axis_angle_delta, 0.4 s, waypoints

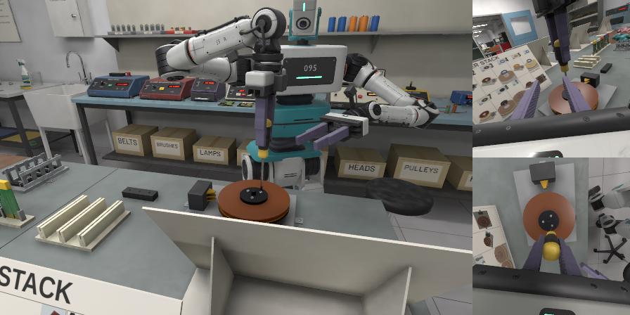R 450 -268 231, 1 -1 -100, -74 68 -2, 29. L 451 -141 210, 35 -92 -16, -94 -34 -10, 52. Base. Camera 1046 -474 463, -89 20 -41, 22 97 -1

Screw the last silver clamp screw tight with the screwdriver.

right position: -0.2 -0.1 -0.2; rotation: 0.00 0.00 1.00 54.6; gripper: 1.9
left position: 0.0 0.0 0.0; rotation: -0.94 -0.32 -0.08 0.2
base: 0.0 0.0 0.0
